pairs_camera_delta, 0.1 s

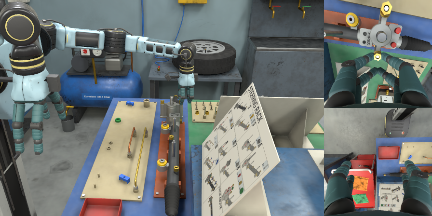R -252 45 647, 0 88 48, 6 -47 88, 112, tips 19 -66 131, 19 66 131, -19 66 131, -19 -66 131. L 102 -33 1347, 0 88 47, -10 -47 88, 9, tips 19 12 131, 19 -14 131, -19 -6 128, -19 5 128. Base. Camera 757, 0 -88 -47

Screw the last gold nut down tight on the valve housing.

R: position x=+0 y=+0 z=+0 | L: position x=-3 y=+6 z=-12 rotation rx=+0.0 ry=+35.2 rz=+19.0 grip=-9 thumb thumb_x=+0 thumb_y=-18 thumb_z=-8 index index_x=+0 index_y=+26 index_z=-13 middle middle_x=+0 middle_y=+17 middle_z=-9 ring ring_x=+0 ring_y=-16 ring_z=-9 | base forward=+0 left=+0 turn_left=+0.0
